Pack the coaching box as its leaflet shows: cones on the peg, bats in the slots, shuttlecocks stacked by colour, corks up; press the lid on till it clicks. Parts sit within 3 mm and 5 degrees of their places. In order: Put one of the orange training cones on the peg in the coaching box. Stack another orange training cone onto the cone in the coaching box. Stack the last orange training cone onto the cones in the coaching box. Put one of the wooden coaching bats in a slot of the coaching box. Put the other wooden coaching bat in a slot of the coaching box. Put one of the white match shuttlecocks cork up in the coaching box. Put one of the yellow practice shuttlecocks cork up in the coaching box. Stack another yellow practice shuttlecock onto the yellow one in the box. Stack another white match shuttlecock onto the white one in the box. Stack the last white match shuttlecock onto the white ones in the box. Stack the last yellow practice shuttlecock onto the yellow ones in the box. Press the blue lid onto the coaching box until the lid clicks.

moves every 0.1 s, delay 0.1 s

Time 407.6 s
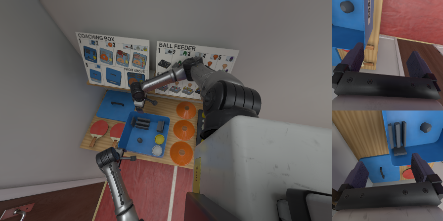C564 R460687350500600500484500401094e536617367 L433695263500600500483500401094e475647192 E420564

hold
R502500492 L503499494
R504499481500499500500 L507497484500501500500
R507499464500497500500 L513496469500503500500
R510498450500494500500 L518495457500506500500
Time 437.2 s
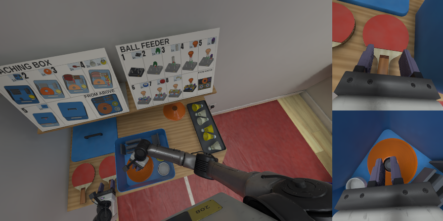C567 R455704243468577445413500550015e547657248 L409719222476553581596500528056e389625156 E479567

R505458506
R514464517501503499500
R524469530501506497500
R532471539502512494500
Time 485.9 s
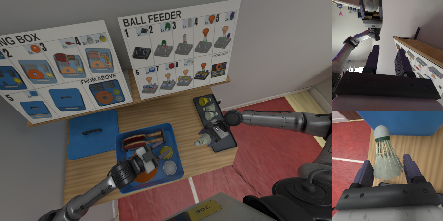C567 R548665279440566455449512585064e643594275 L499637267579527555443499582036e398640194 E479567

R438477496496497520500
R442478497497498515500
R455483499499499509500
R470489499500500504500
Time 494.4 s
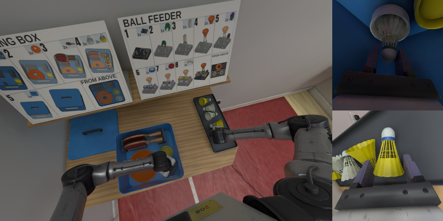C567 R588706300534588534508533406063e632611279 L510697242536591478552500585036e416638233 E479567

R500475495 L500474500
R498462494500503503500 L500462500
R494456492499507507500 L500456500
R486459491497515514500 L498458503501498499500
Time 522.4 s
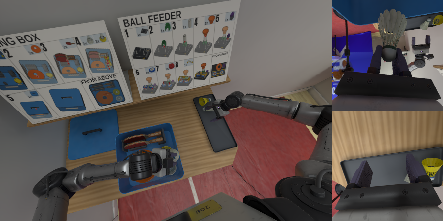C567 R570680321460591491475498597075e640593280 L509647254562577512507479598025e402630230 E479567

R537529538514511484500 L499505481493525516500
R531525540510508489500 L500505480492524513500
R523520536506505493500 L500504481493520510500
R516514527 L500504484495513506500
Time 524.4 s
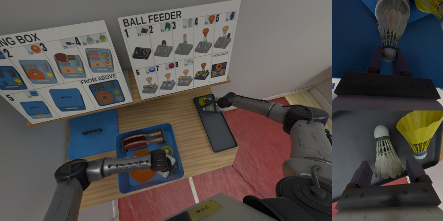C567 R586707345482597515491483598074e628608286 L509686242537590476552501585025e413633238 E479567

R499500500500500500497 L500511500
L500508500
R500500500500500500497 L500506500500500501511
L500503500
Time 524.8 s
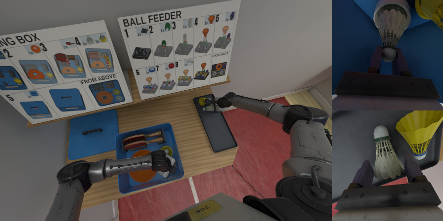C567 R586707345482597515492483598065e628608286 L509690242537590476552501585025e413634236 E479567

R500500500500500500497 L500502500500500500500
hold
hold
R500500500500500500496
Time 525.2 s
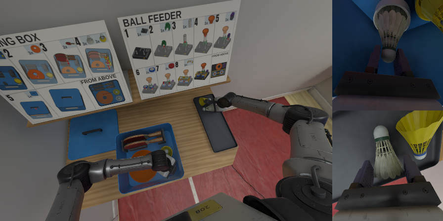C567 R586707345482597515492483598064e628608286 L509691242537590476552502585035e414634236 E479567

R500500500500500500509 L500499500
hold
hold
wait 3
R500488499 L500487500
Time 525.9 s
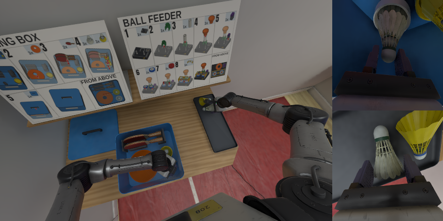C567 R586707345482597515492483598065e628608286 L509691242537590476552502585036e414635236 E479567

R499475497 L500473500
R497469494 L500463501
R492471486 L499459503501498499500
R480475473 L495462506503491497500
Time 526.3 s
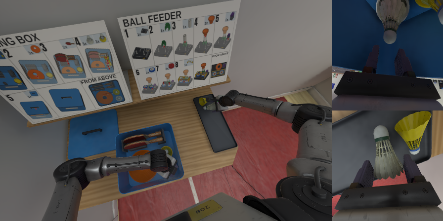C567 R585697343482597515492483598065e632603285 L509678242537590477552501586036e412632239 E479567

R469478462499499501500 L491469512505483494500
R460479457496497504500e507490497 L490474514507477490500
R456477458493494508500 L490476515508473486500
R453475460489489513500 L491476516507472483500
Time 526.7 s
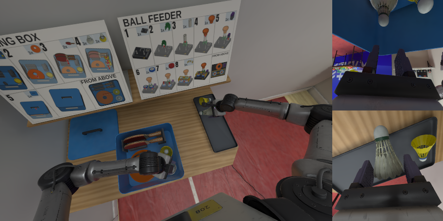C567 R571686327478597511489486598065e637597282 L506665247551586496526489596036e404629234 E479567

R451474461485486517500 L491476516506472481500
R449472462484484521500 L491476517505473479500
R448471462484484523500 L490475517504475477500
R449471462486485524500 L491474516502477474500
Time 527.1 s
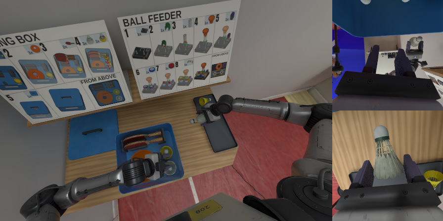C567 R550675310455588485471501596065e636597283 L502654254568568527482480596036e395632215 E479567

R450470461487486525500 L491474516502479473500
R452470459487486526500 L494474517501482473500
R454470459488488526500e487520502 L497474518501485474500
R457472460491491523500e486520502 L499478518500490481500
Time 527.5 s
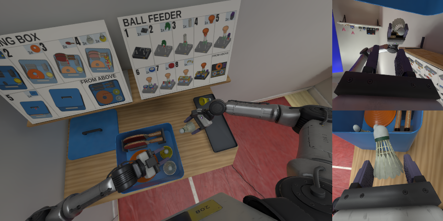C567 R530662293433562458450504587065e632603284 L499642261578538549450492586036e393636198 E479567

R462475463493494517500 L501484516500495489500
R471481472496496511500 L501491510
R481487481
R491494490
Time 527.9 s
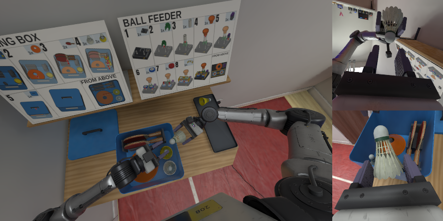C567 R515652279426542448443500582065e627611285 L499637267579527555443499582036e396639195 E479567

hold
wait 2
L500500500
hold
L504501503
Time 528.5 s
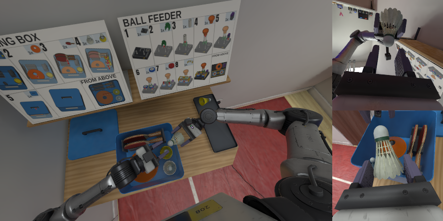C567 R514651277426542448443500582065e626611286 L499637266579527555443499582036e396639195 E479567

L511502507500499500500
L516504509
L516505509
L512504508
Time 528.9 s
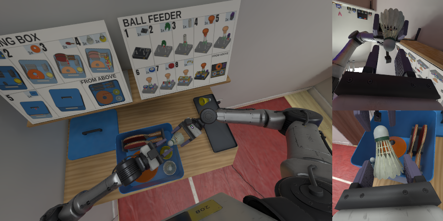C567 R514651277426542448443500582065e626611286 L504638269579527555443499582036e401642198 E479567

R499500500499500501500 L509503507
L507502505
R500500500500500500500 L506502504
L504502503
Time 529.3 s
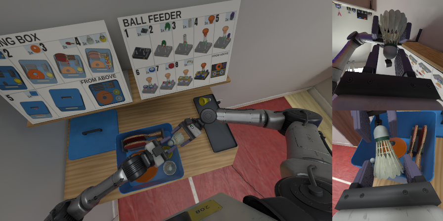C567 R514651277425541448443500582065e626612286 L508639272579527555443499582036e405645201 E479567

hold
hold
L500500500500500500486
hold
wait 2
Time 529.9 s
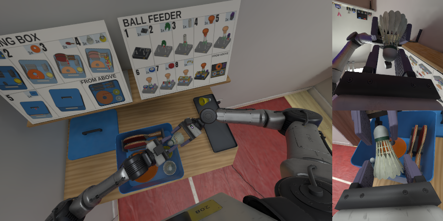C567 R514651277425542448443500582065e626612286 L508640273579527555443499582036e407645202 E479567

hold
hold
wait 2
R500500500500500500513 L500500499500500500496
hold
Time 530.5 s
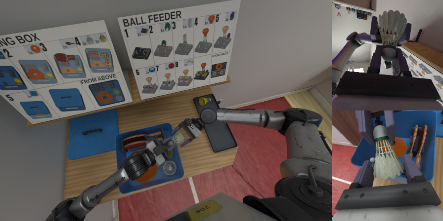C567 R514651277426542448442500582065e626612286 L508640273579527556442499582025e407645202 E479567

hold
hold
hold
R500500500
R505497503
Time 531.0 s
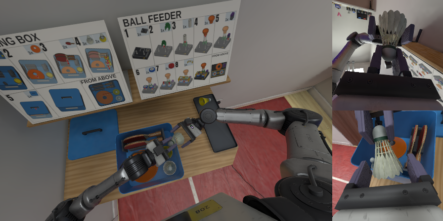C567 R514651277426542448443500582078e626612286 L508640273579527555443499582025e407645201 E479567

R513493509
R522489516500500500497
R528488521501500500496
R531496524505498501500 L501501497500501502500
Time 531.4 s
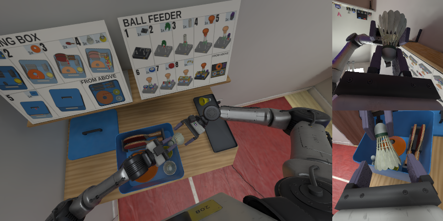C567 R519649281425542448443500582078e630608285 L508640273579527555443499582025e407645201 E479567

R530510527513495502500 L501503490500502505500
R527521528523491502500 L501505485500505511500
R523526526532486503500 L501507483500510519500
R521528524536482502500 L501507483500514524500
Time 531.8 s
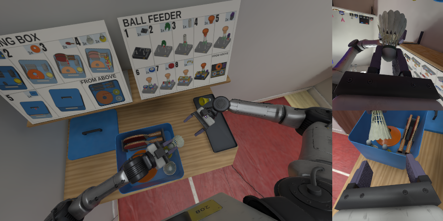C567 R531652292428550451437483576074e635602282 L509641269578534553446495584025e405644202 E479567

R519528522537480501500 L500508483500517525500
R519527520536478500500 L500508482499519525500
R518527520534476499500e499498503 L500507481498521524500
R518528520533475497500 L500506481497522522500
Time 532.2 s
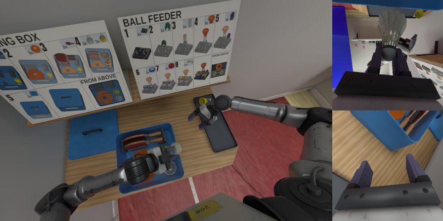C567 R540664302439571464421449535074e635602282 L509644261571561535472479594025e402637218 E479567

R518527520532473496500 L500506481497523520500
R518527519531472495500 L500506481496525519500
R518527520530471493500 L500506481494526517500
R518526521528470491500 L500505481493526515500e515482533
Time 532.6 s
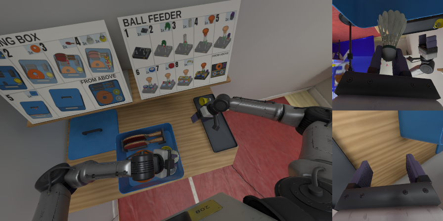C567 R548675310454587481417450476074e634602283 L509647253557582510511481597025e404627236 E479567

R518525522526469490500 L499504481492525512500e516486526
R518524523524468488500 L500504482493520509500
R518522526523467486500 L500504484495513505500
R517517528522467485500 L500502488497507502500
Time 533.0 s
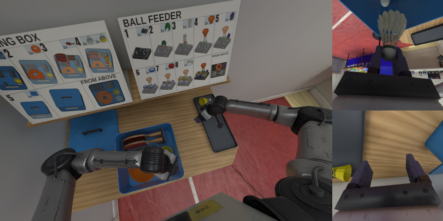C567 R556687320472596500436481426074e632605284 L509649245540590483546496588025e410621248 E479567

R516513530520467483500 L500501494499503501500
R515508534518467481500
R515505537516467479500
R515504539514471480500
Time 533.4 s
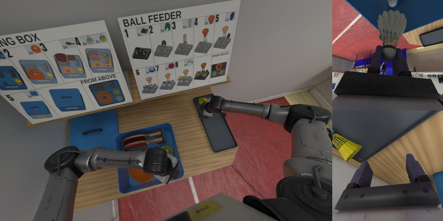C567 R563693333491598520480518404074e627607287 L509650242537591479552499585025e411621249 E479567

R515504541510476483500
R514503537507483487500e487498513
R511502529504491493500
R507502518
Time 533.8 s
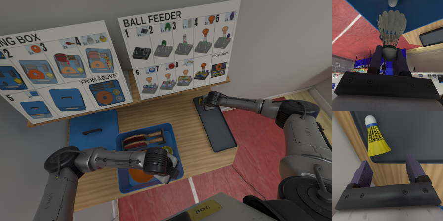C567 R569695350505594534522533408074e622607293 L509650242537591479552499585025e411621249 E479567

R503502507500500499500
R500500502
hold
hold
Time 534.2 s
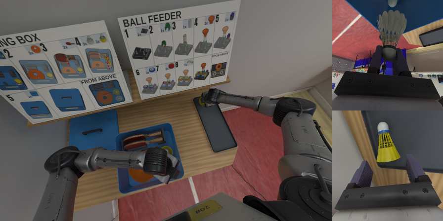C567 R571695355507593536526533409074e620607294 L509650242537591479552499585025e411621249 E479567

R501509503 L501512500499500500500
R501517506500499500500 L502525500499500501500
R500520506 L501540500
R501518506 L500548500
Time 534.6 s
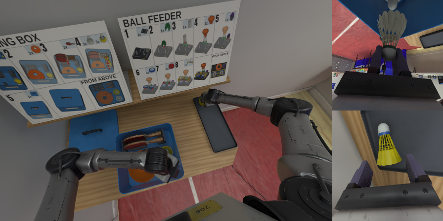C567 R571699356507593536526533409074e618609295 L509655242536591478552500585025e412623247 E479567

R501514505 L499547500
R501510504 L500540500
R500508503 L500531500
R500506502500500500497 L500523500
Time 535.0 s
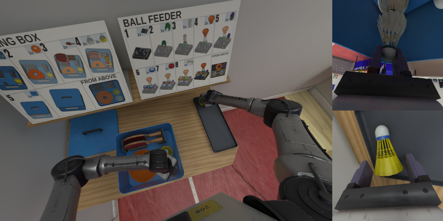C567 R571705359506593536526533409074e614613295 L509675242536591478552500585025e412630240 E479567

R500503501 L499516500
R500501501 L500512501
R500500501500500500496 L500510500
R500500500 L500507500499500500511
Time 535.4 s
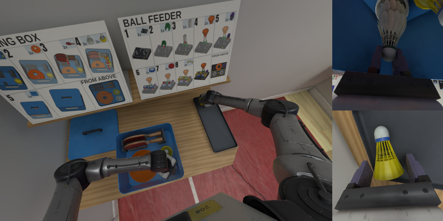C567 R571707359506593536526533409074e612614296 L509683242536591478552500585025e413633238 E479567

L500504500
hold
hold
R500500500500500500497
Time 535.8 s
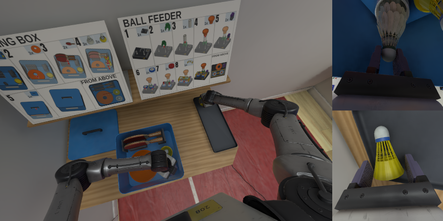C567 R571707359506593536526533409070e612614296 L509685242536590477552501585032e413633237 E479567

hold
R500500500500500500497
hold
hold
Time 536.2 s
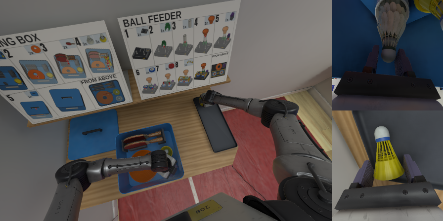C567 R571707359506593536526533409065e612614296 L509685242536590477552501585036e413633237 E479567

R501488498 L500488500
R501476496 L500476500501499500500
R501470493500500501500 L499469503502497499500
R498471485499502502500 L497467505502493497500
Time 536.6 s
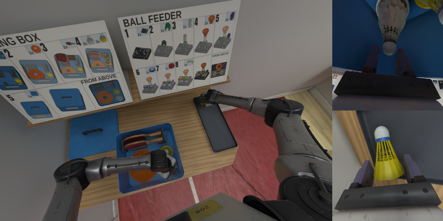C567 R571702358506593536526533409065e616611295 L509680242536591478552500586036e412632239 E479567

R492479471497509507500 L494468507504486494500
R485488459494516512500 L494472510507478491500
R483495454489524517500 L493475512508474487500
R483498456486530520500 L493476513507474484500
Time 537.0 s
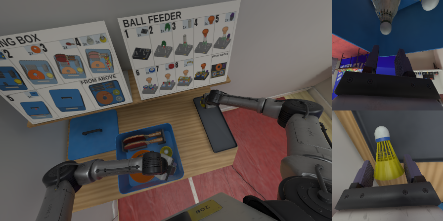C567 R568692347501595531512531406065e624606291 L507666245547588493533490594036e405630234 E479567

R482497460484533521500e512497490 L492476514505474482500
R481495462482534520500 L492476514504475481500
R480492465480534518500 L492476514504477479500
R478490466478534516500 L492476515503478477500
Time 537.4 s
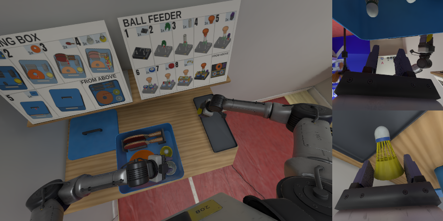C567 R561690329483598513461505408065e630605287 L504655251565573521492480598036e397633217 E479567

R476487468476533514500 L492477515502479475500
R475485470475532512500 L493477516501481474500
R475483471473532510500 L493477519500485474500
R474481473472531509500 L494479521500488477500
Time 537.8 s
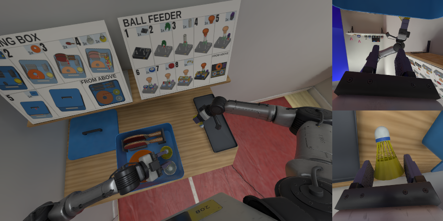C567 R551685315464593493425467443065e632605284 L501645258576547545456486589036e394636199 E479567

R474479475471529508500 L497483520500492484500
R474478476469528506500 L500488516500495491500
R473478476467527504500 L500493511501498496500
R473478477466526503500e496504502
